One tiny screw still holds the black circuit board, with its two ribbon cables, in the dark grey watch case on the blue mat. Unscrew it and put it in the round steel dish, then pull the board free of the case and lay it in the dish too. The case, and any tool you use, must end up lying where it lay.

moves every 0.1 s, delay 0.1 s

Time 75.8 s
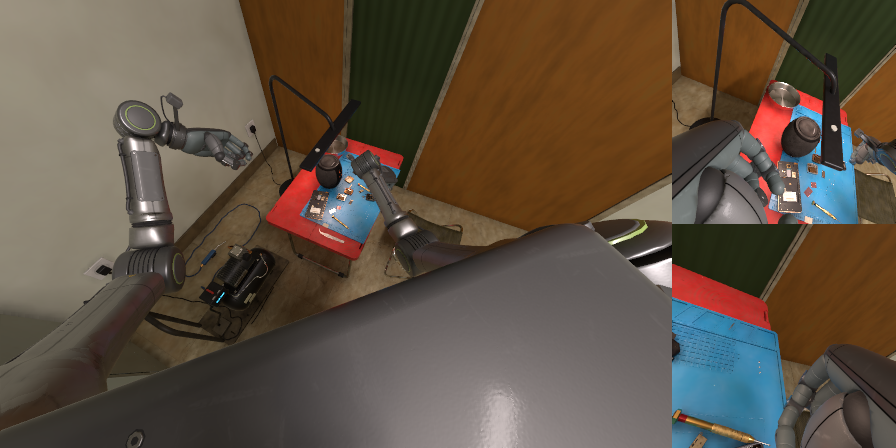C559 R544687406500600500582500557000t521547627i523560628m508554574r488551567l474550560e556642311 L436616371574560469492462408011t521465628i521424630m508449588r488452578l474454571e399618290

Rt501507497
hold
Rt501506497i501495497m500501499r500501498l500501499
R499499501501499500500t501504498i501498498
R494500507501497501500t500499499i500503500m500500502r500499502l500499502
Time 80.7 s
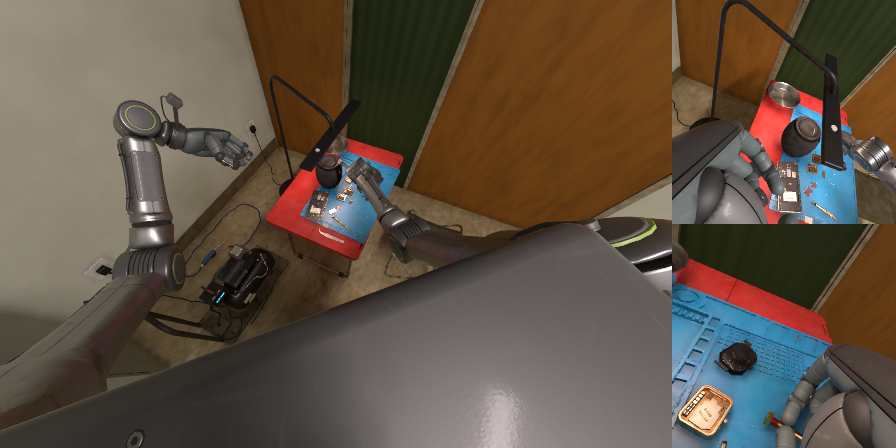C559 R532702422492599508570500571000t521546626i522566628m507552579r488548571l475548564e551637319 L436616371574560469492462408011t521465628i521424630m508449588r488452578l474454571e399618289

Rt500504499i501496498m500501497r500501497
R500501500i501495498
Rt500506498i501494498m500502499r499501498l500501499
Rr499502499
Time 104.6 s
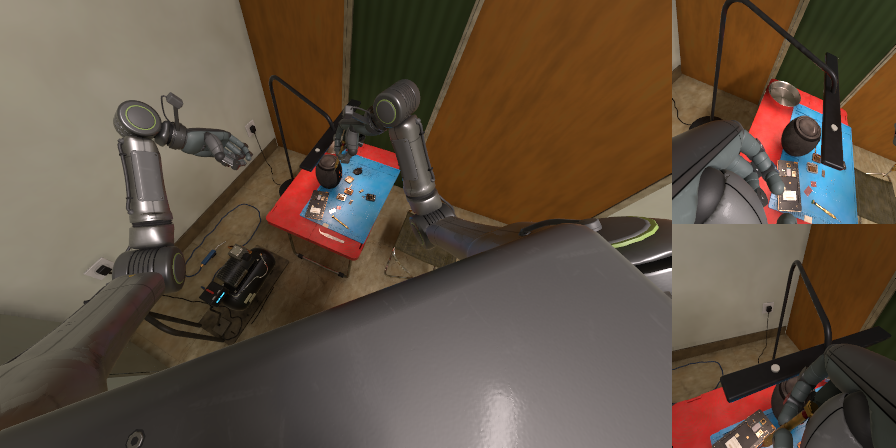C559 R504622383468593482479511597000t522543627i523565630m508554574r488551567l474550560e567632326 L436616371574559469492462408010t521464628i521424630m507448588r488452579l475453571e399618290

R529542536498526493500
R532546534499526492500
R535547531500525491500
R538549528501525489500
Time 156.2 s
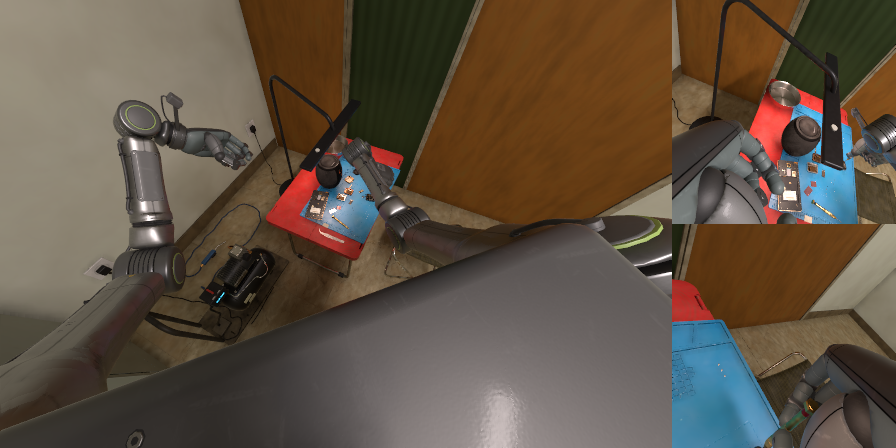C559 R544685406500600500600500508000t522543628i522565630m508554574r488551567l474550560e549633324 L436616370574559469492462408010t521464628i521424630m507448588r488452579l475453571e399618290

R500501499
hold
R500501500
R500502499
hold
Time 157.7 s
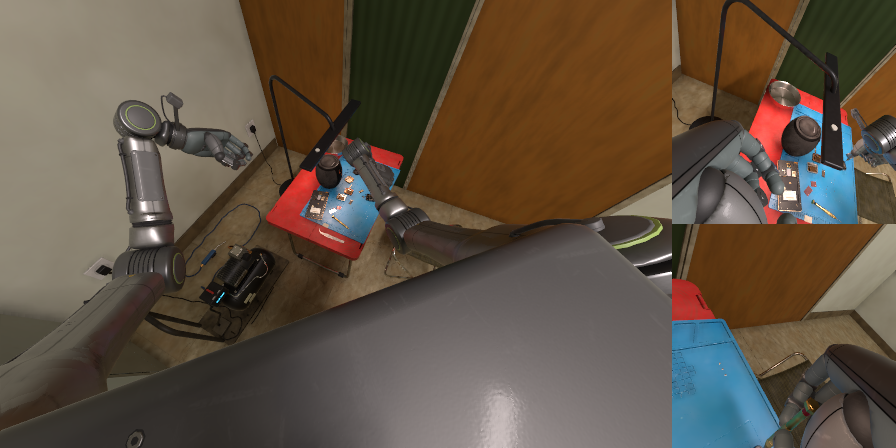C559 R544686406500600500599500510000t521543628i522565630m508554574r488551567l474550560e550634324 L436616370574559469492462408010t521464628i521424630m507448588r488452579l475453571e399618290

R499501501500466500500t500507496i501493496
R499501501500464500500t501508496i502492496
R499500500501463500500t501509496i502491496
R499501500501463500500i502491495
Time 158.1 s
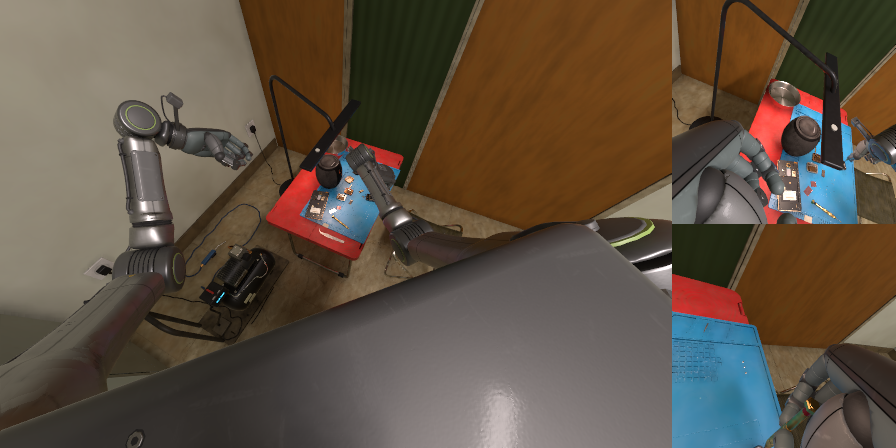C559 R544686407500600499589500546000t521543627i523565630m508554574r488551567l474550560e555640315 L436616371574559469492462408010t521464628i521424630m507448588r488452579l475453571e399618290

R499501500501463500500t501509496
R499501500501463500500
R499501500501463500500
R498501499500463500500
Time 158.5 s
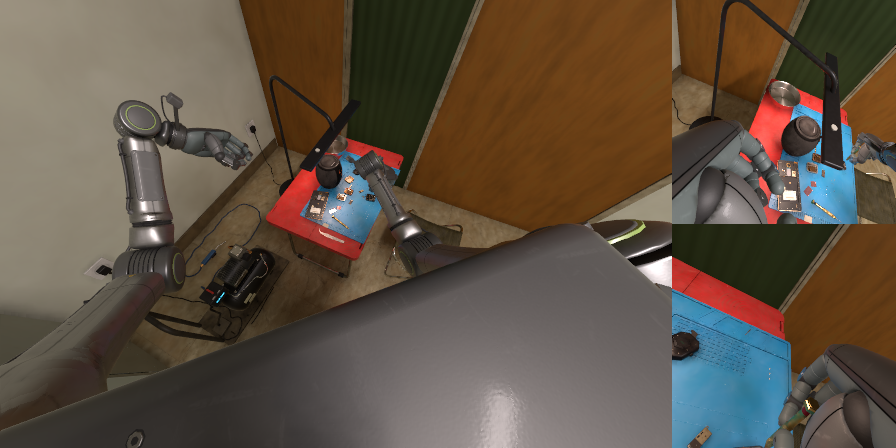C559 R543686408500600500565500576000t521543627i523565630m508554574r488551567l474550560e562644308 L436616371574559469492462408010t521464628i521424630m507448588r488452579l475453571e399618290

R498501499500463500500
R499502499500463501500
R499501499501463501500
R499501499501463501500
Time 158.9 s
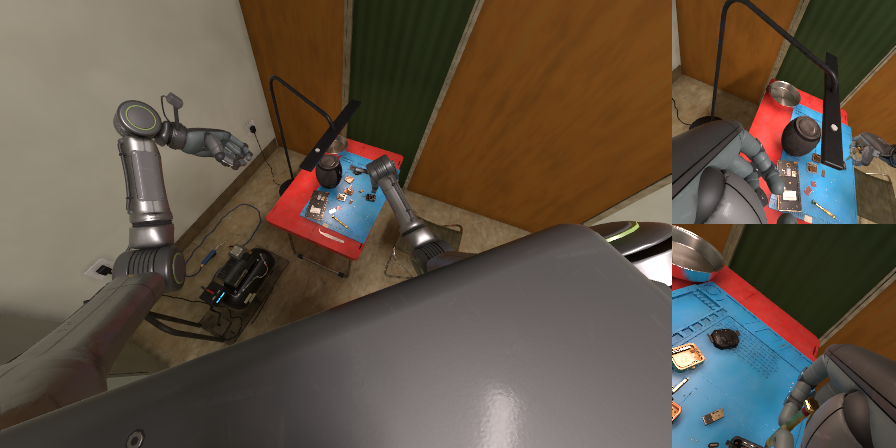C559 R543686408501600499531500595000t521543627i523565629m508554574r488551567l474550560e571645305 L436616371574559469492462408010t521464628i521424630m507448588r488452579l475453571e399618290

R498501498501464501500
R499501499500464500500
R499501498500464500500
R499502499500463501500
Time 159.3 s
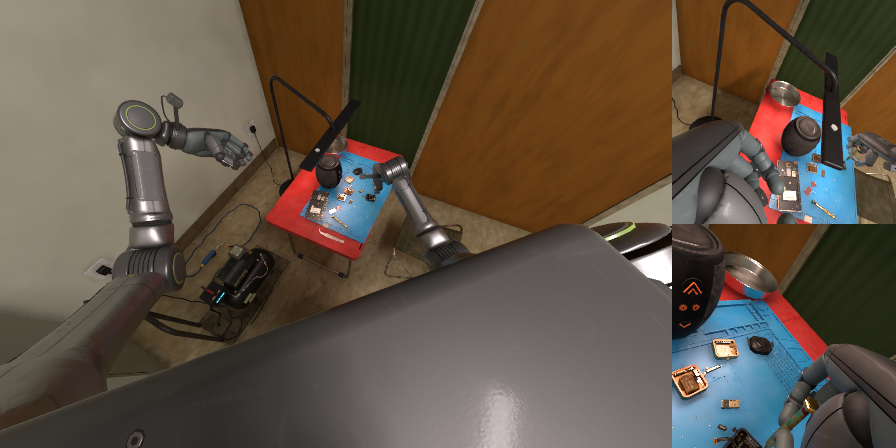C559 R542686408501600500493500600000t521543627i523565629m508554574r488551567l474550560e579644305 L436616371574559469492462408010t521464628i521424630m507448588r488452579l475453571e399618290

R499501498500463501500
R499501498500463501500
R499501498500463501500
R499501499500463501500
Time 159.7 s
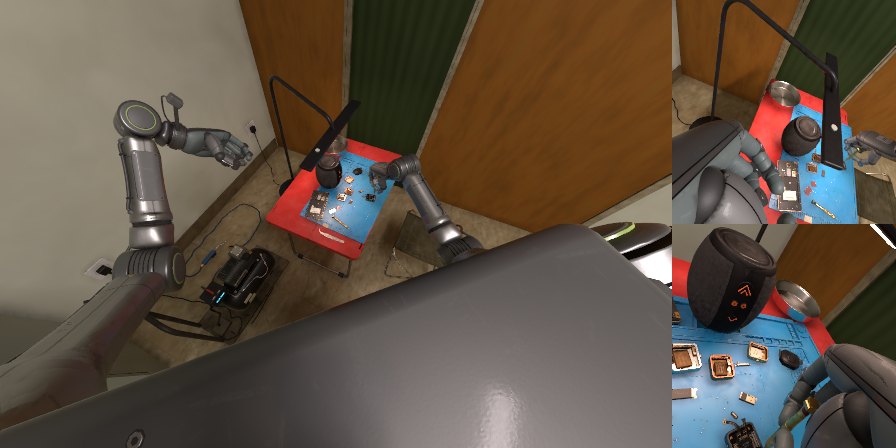C559 R541686408501600500456501590000t521543627i523565629m508554574r488551567l474550560e587640308 L436616371574559469492462408010t521464628i521424630m507448588r488452579l475453571e399618290

R499501498500463501500
R499501498500463501500
R500501498500464501500
R500501498500464501500
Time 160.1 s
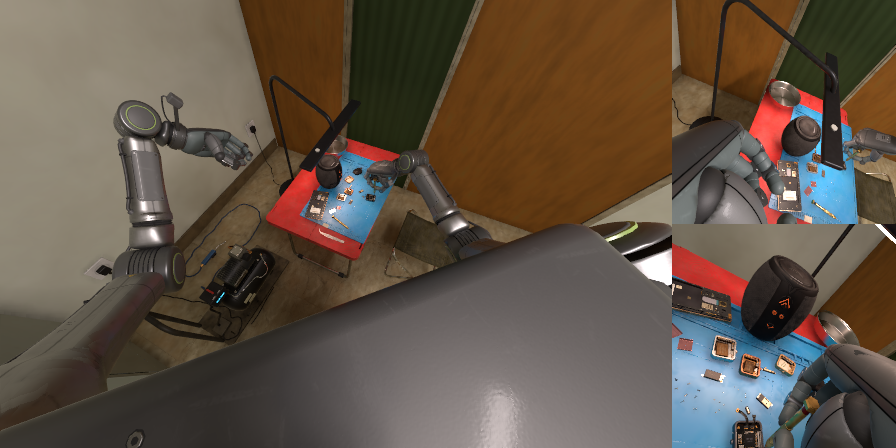C559 R541686407501600500428500570000t521543627i523565629m508554574r488551567l474550560e589637312 L436616371574559469492462408010t521464628i521424630m507448588r488452579l475453571e399618290

R500500497500463501500
R499500497500463500500
R499501497500463500500
R499501497500463500500
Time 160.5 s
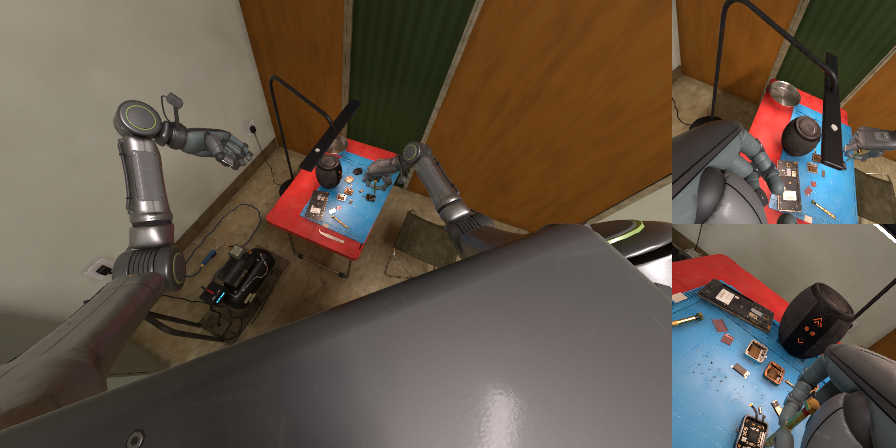C559 R541686407500600500407500538000t521543627i523565629m508554574r488551567l474550560e589632320 L436616371574559469492462408010t521464628i521424630m507448588r488452579l475453571e399618290

R500500497500463501500
R500500497499463501500
R500501497499463500500
R500500497499463500500
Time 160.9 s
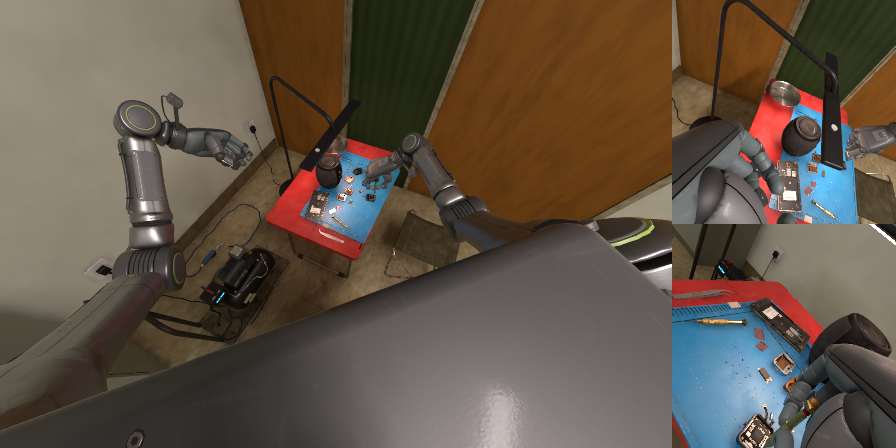C559 R541686406500600501400500495000t521543627i523565629m508554574r488551567l474550560e583624332 L436616371574559469492462408010t521464628i521424630m507448588r488452579l475453571e399618290

R499500497500465500500
R500500497500474500500
hold
hold
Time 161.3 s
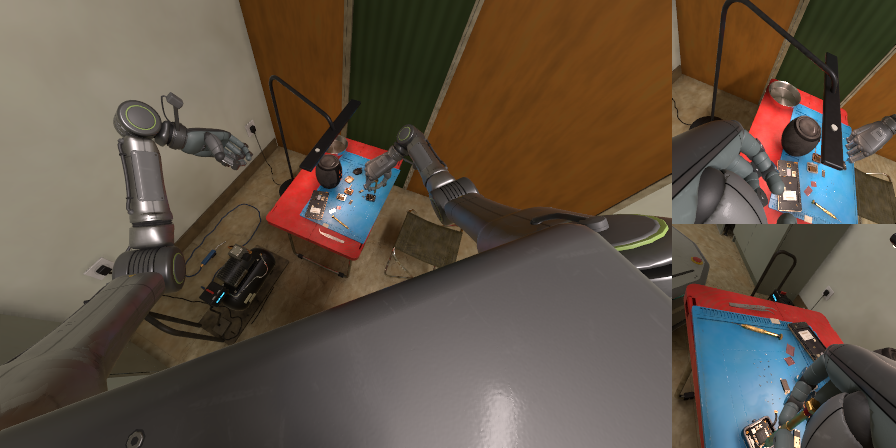C559 R541686406500600501407500462000t521543627i523565629m508554574r488551567l474550560e576618340 L436616371574559469492462408010t521464628i521424630m507448588r488452579l475453571e399618290

hold
hold
hold
hold
hold
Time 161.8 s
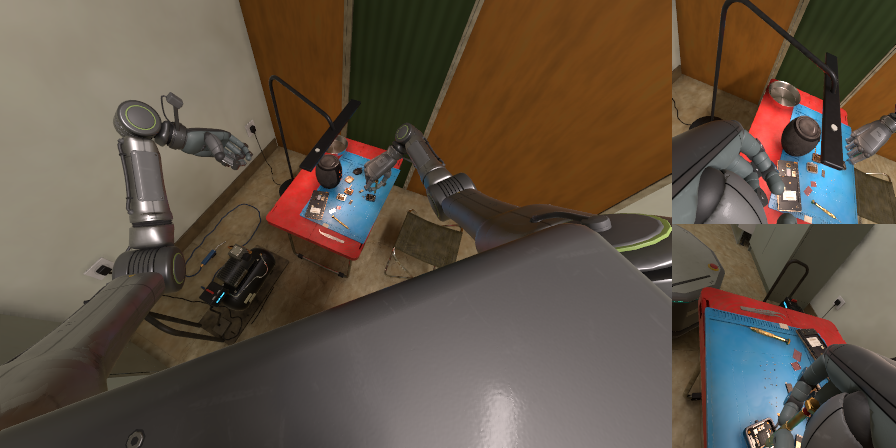C559 R541686406500600500409500459000t521543627i523565629m508554574r488551567l474550560e576617340 L436616371574559469492462408010t521464628i521424630m507448588r488452579l475453571e399618290

R499500499500499500500
R499499499
R499498499
R500497499
R500495499
R500493499500502500500t502508496i500492496
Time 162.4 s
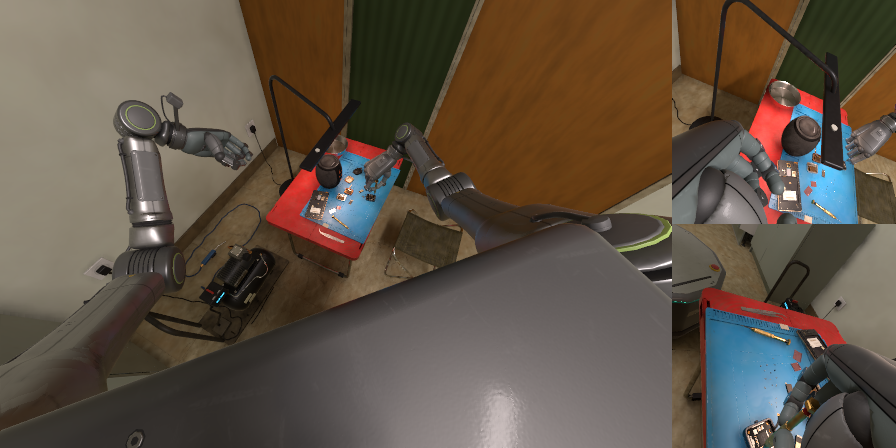C559 R541686406500600500409500458000t521543627i523565629m508554574r488551567l474550560e576617340 L436616371574559469492462408010t521464628i521424630m507448588r488452579l475453571e399618290

R500489499500508500500t502505498i500495498
R500487499500517500500t502504499i500496499
R501489499500528500500
R501493498500537500500t501505498i501496498
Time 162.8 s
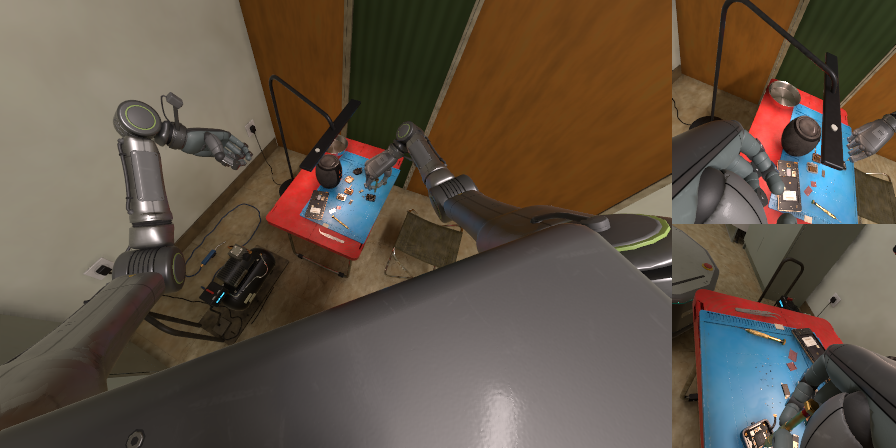C559 R541684406500600500407500464000t522543628i522565630m508554574r488551567l474550560e578619338 L436616370574559469492462408010t521464628i521424630m507448588r488452579l475453571e399618289

R501496498500545500500t500506497i501494497
R501498499500550501500t500507496i501493496
R501498499501552501500t500508496
R501498499501553501500t501509496i502492495
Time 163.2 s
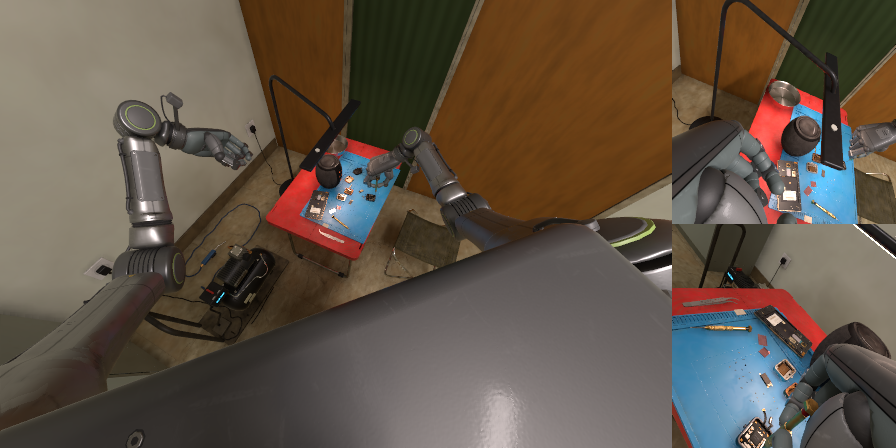C559 R541682406501600499401501513000t522543628i522565630m508554574r488551567l474550560e589628324 L436616370574559469492462408010t521464628i521424630m507448588r488452579l475453571e399618289

R501498499501552501500t501510495i502491495
R501498499501552501500
R501498500501552500500
R501498500501553500500
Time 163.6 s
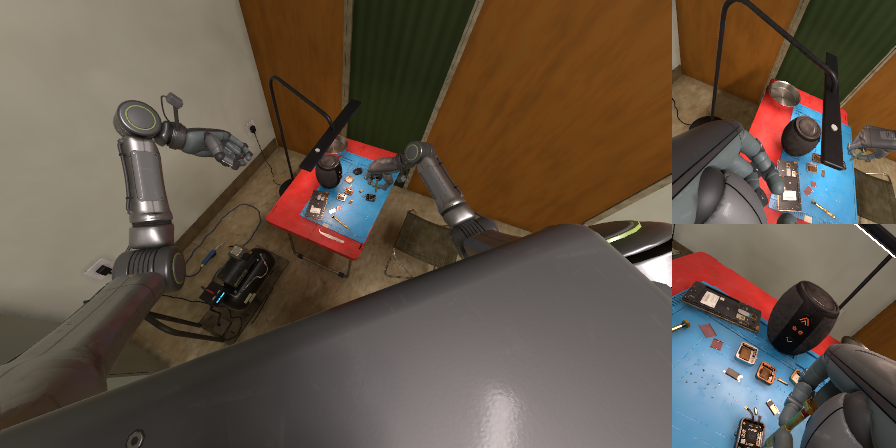C559 R542682405500600499423501563000t522543628i523565630m508554574r488551567l474550560e592636312 L436616370574559469492462408010t521464628i521424630m507448588r488452579l475453571e399618290

R501498500501553500500
R502498500501554499500
R502498500501556499500
R502498500501558499500
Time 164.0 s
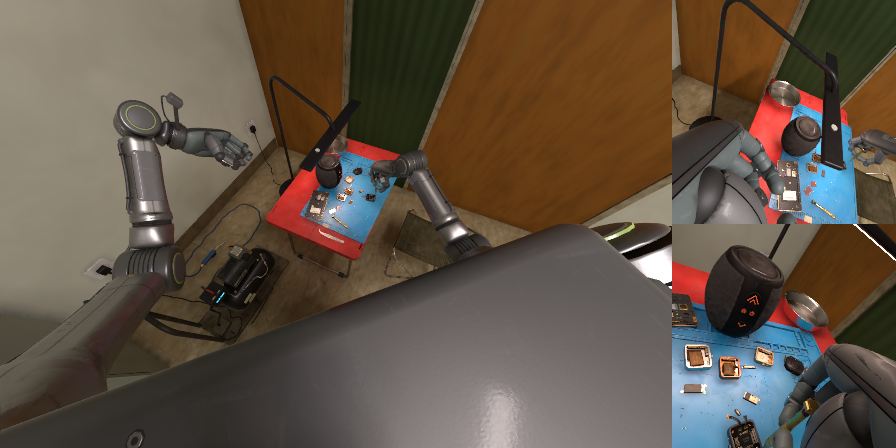C559 R542682406499600498468501595000t522543628i523565630m508554574r488551567l474550560e585642305 L436616371574559469492462408010t521464628i521424630m507448588r488452579l475453571e399618290

R502499500501561499500
R502498500501564498500
R502498500500567498500
R501498500500568498500
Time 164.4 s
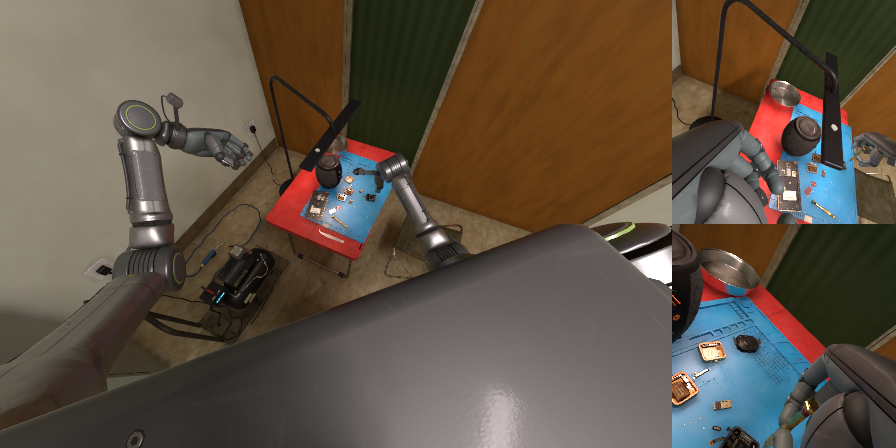C559 R543682406498600499532501595000t522543628i523565630m508554574r488551567l474550560e569645305 L436616371574559469492462408010t521464628i521424630m507448588r488452579l475453571e399618290

R501498500500568498500
R501498500500568497500
R502497500499563497500
R501497499499555497500
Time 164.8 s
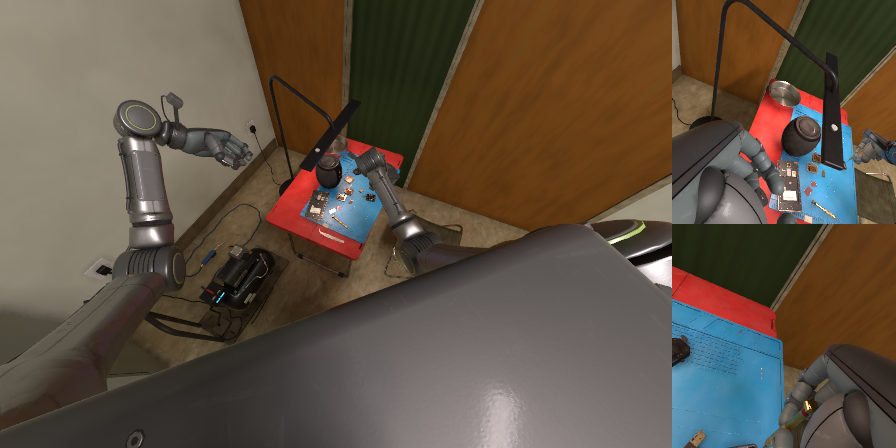C559 R544683406498600500586502551000t522543628i523565630m508554574r488551567l474550560e555640315 L436616371574559469492462408010t521464628i521424630m507448588r488452579l475453571e399618290

R501497499499541498500
R501497499499525498500
R501497499
hold
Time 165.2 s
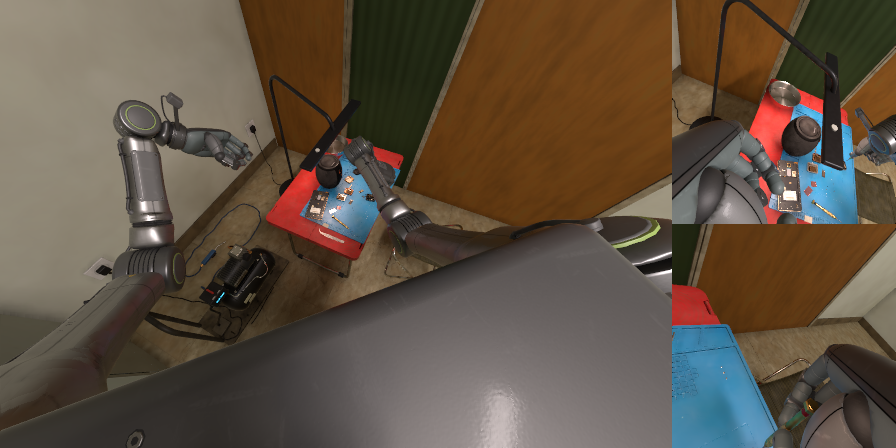C559 R545682406500600500599500510000t522543628i523565630m508554574r488551567l474550560e550634324 L436616370574559469492462408010t521464628i521424630m507448588r488452579l475453571e399618289

hold
hold
hold
R499500499
R499502499
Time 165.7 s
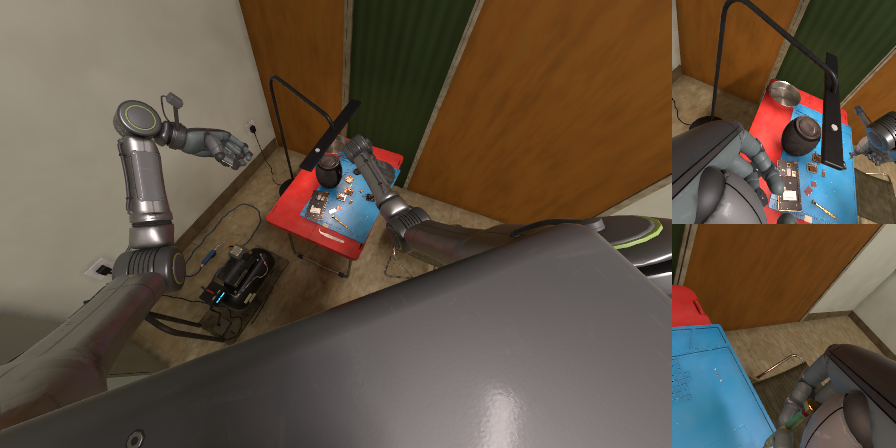C559 R545682406500600499600500508000t522543628i523565630m508554574r488551567l474550560e550633324 L436616370574559469492462408010t521464628i521424630m507448588r488452579l475453571e399618290

R498504499
R498506500
R499506500
R499506499
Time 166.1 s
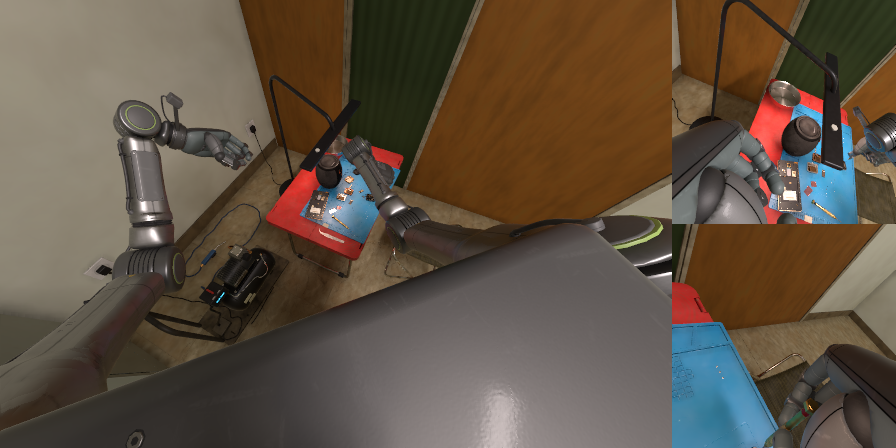C559 R544684406500600499600500508000t522543628i523565630m508554574r488551567l474550560e549633324 L436616370574559469492462408010t521464628i521424630m507448588r488452579l475453571e399618290

R500505499
hold
R500502499
R500501499
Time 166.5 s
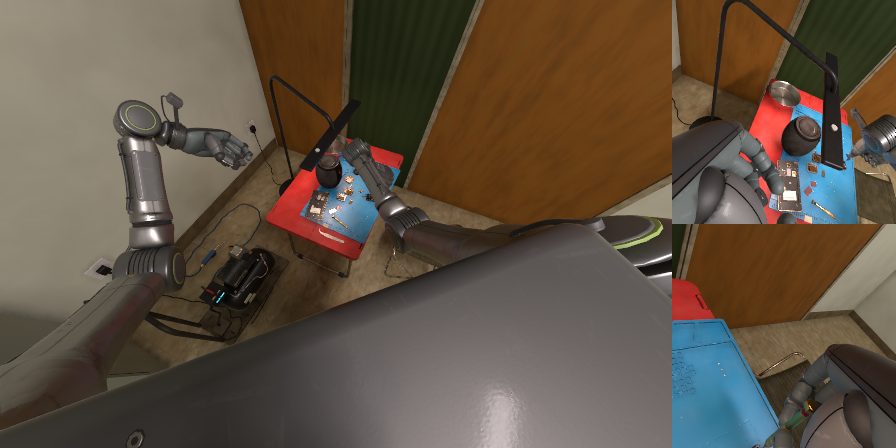C559 R544686406500600499600500508000t522543628i523565630m508554574r488551567l474550560e549633324 L436616370574559469492462408010t521464628i521424630m507448588r488452579l475453571e399618290

R500501499
R500501499
R500502499
R500499499t501509496
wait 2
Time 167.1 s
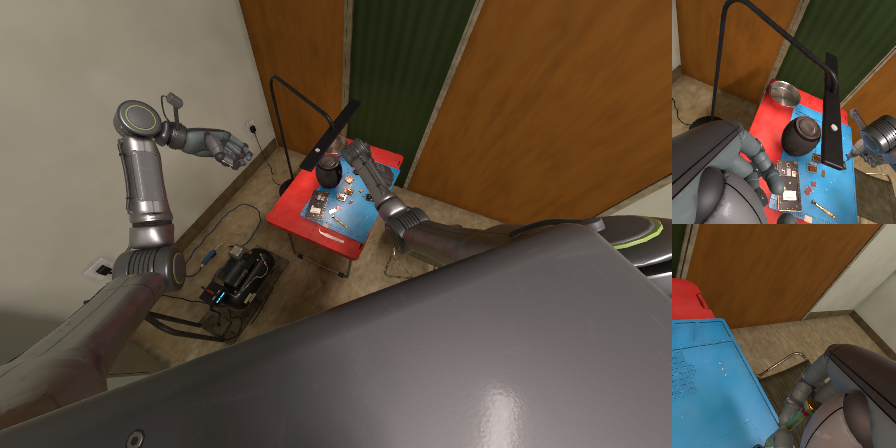C559 R544686406500600500600500508000t522543628i523565630m508554574r488551567l474550560e549634324 L436616371574559469492462408010t521464628i521424630m507448588r488452579l475453571e399618290

hold
hold
hold
R500499500500499500500t501508496i501492495
R500500500500490500500t500504499i500496498r500501499
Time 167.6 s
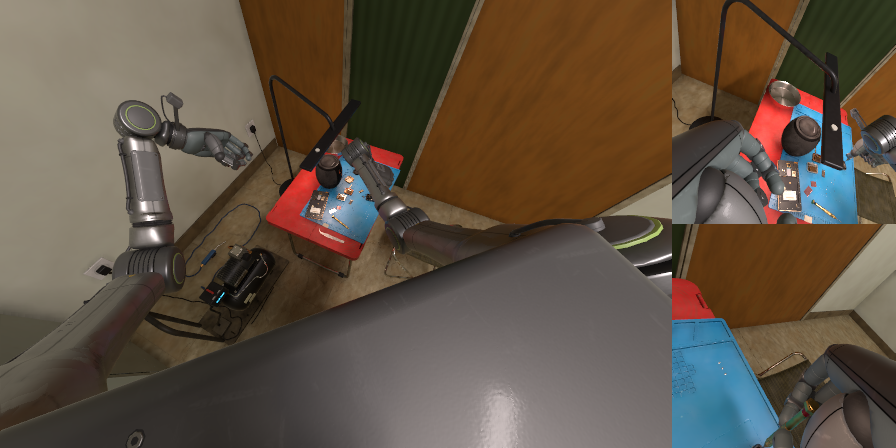C559 R544686406500600499600500508000t522543628i523565630m508554574r488551567l474550560e549634324 L436616370574559469492462408010t521464628i521424630m507448588r488452579l475453571e399618290

R500500501500478500500
R500500500500467500500
R499501501501461500500t501505498i501495497r499500500
R499501500501459500500t500506497i501494497
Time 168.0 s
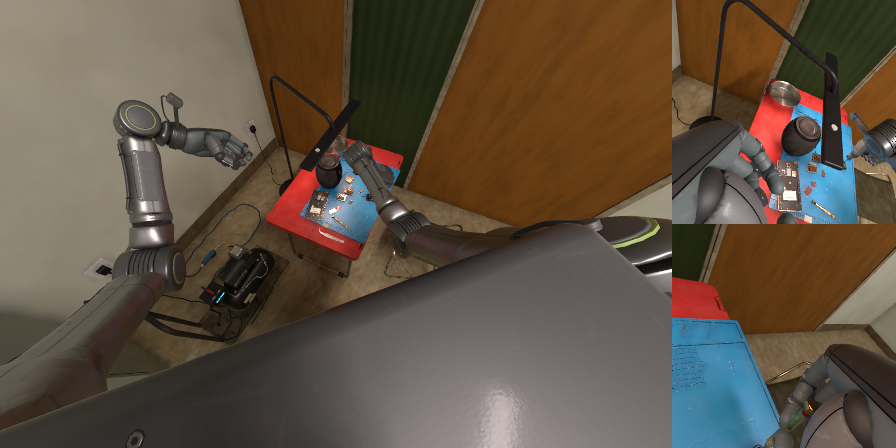C559 R544686407500600499595500530000t521543628i522565630m508554574r488552566l474550560e552638318 L436616370574559469492462408010t521464628i521424630m507448588r488452579l475453571e399618290

R499501500501458500500t501508496i502492496
R499501500501457500500i502492496
R499501500501457500500t501509496i502491495
R499501500501457500500
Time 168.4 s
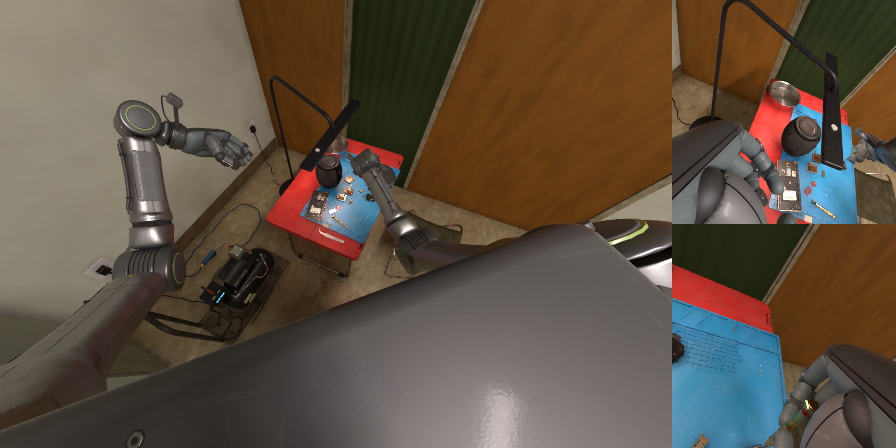C559 R543686407500600499573500568000t521543627i523565630m508554574r488552566l474550560e559643309 L436616371574559469492462408010t521464628i521424630m507448588r488452579l475453571e399618290

R498501500501458500500
R498501500500458500500
R499501500500458500500
R498501499500457501500
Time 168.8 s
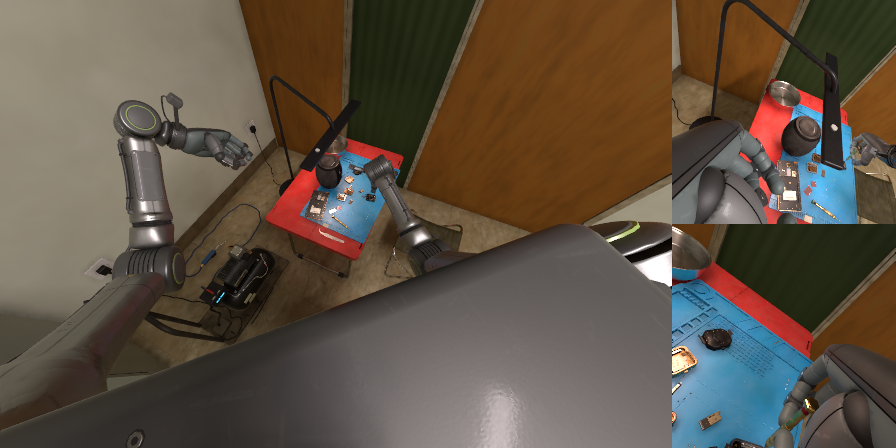C559 R543686408501600500537500593000t521543627i523565629m508554574r488552566l474550560e569645305 L436616371574559469492462408010t521464628i521424630m507448588r488452579l475453571e399618290

R499501499501457501500
R499501499501457501500
R499501499501458501500
R499501499500458501500
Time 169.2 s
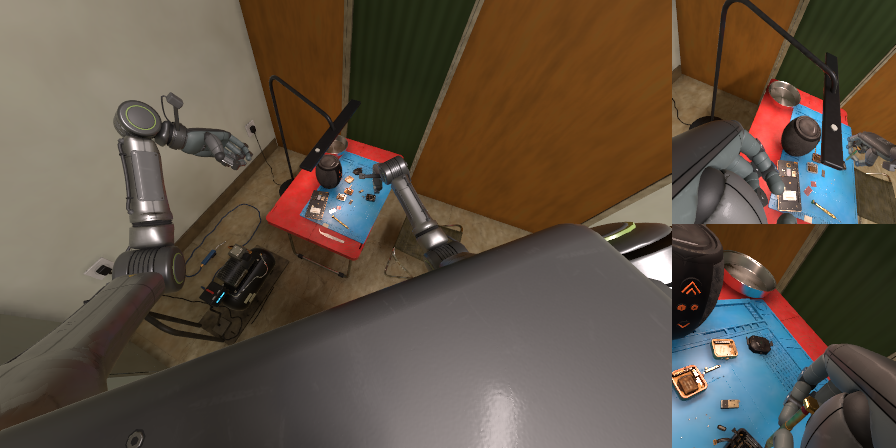C559 R542686408501600500492500600000t521543627i523565629m508554574r488552566l474550560e580644305 L436616371574559469492462408010t521464628i521424630m507448588r488452579l475453571e399618290

R499501499500458501500
R499501498500458501500
R499501498500458501500
R499501498500458501500
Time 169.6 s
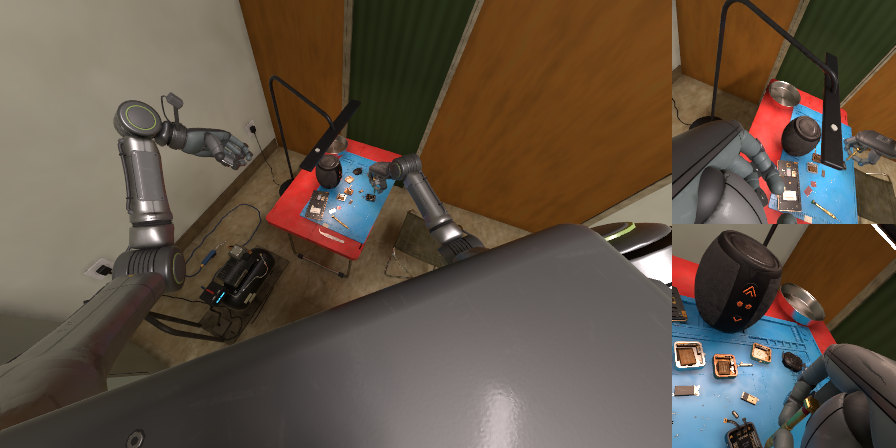C559 R541686408501600500450500587000t521543627i523565629m508554574r488552566l474550560e587639309 L436616371574559469492462408010t521464628i521424630m507448588r488452579l475453571e399618290

R499501498500458501500
R499501498500457501500
R499501498500457501500
R499500497500457501500
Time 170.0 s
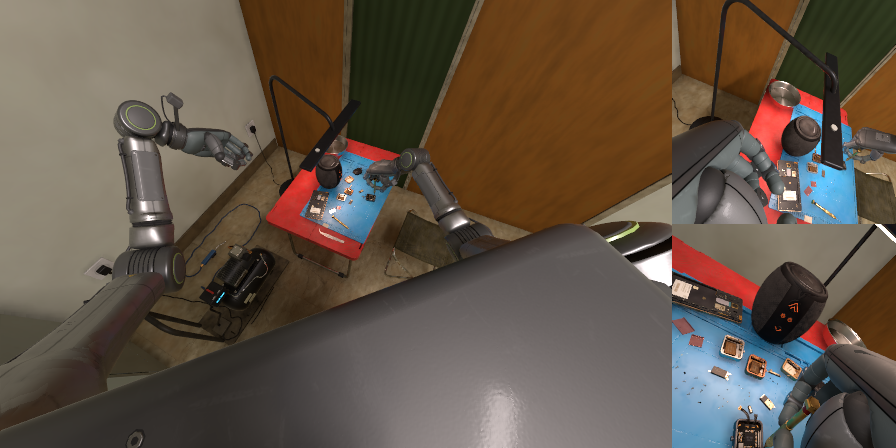C559 R541686408501600500421501562000t521543627i523565629m508554574r488552566l474550560e590635314 L436616371574559469492462408010t521464628i521424630m507448588r488452579l475453571e399618290

R499500497500458501500
R499501497500458501500
R499501497500458501500
R499500497500457500500
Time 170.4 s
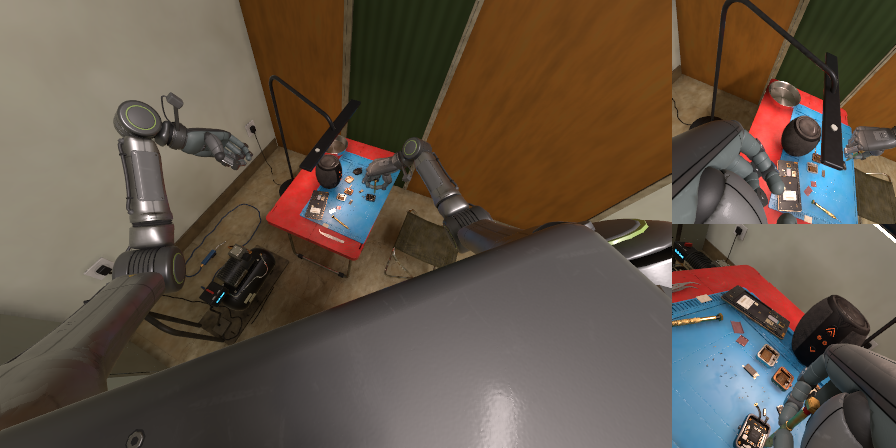C559 R541686407500600501402500521000t521543627i523565629m508554574r488552566l474550560e588629324 L436616371574559469492462408010t521464628i521424630m507448588r488452579l475453571e399618290

R500500497500457500500
R499500497499457500500
R499500497499465500500
R499500497499477500500
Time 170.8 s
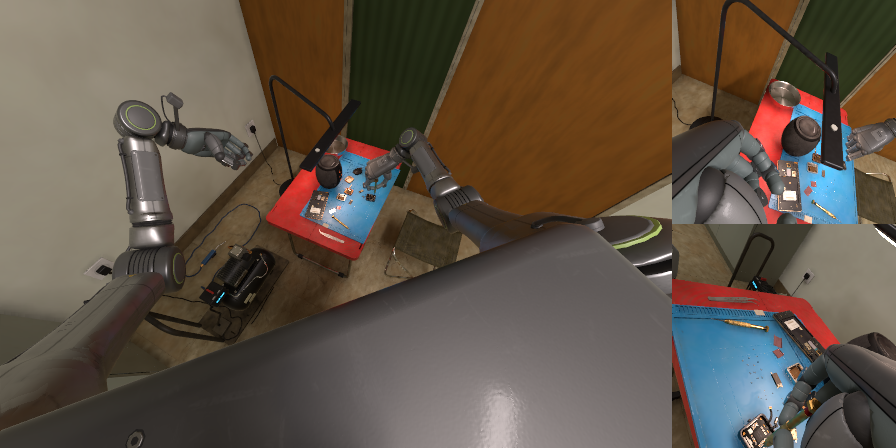C559 R541686406500600501404500472000t521543627i523565629m508554574r488552566l474550560e578619338 L436616371574559469492462408010t521464628i521424630m507448588r488452579l475453571e399618290

hold
hold
hold
hold
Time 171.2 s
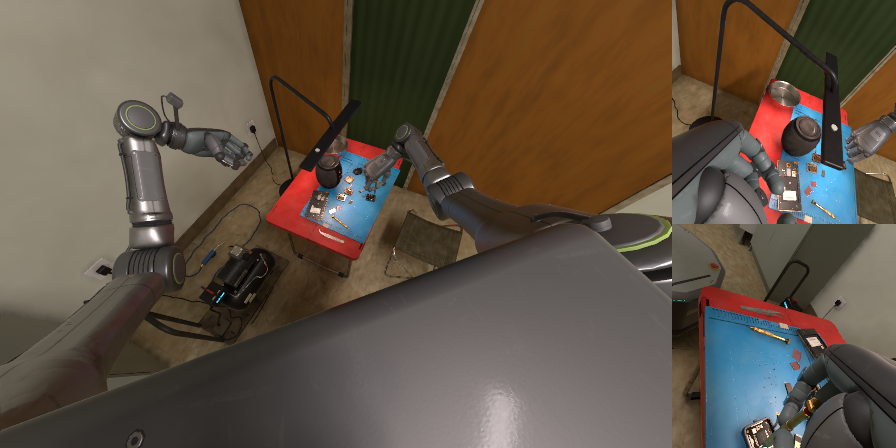C559 R541686406500600501409500458000t521543627i523565629m508554574r488552566l474550560e575617341 L436616370574559469492462408010t521464628i521424630m507448588r488452579l475453571e399618290

hold
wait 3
R500499498
R500498498
R500497498
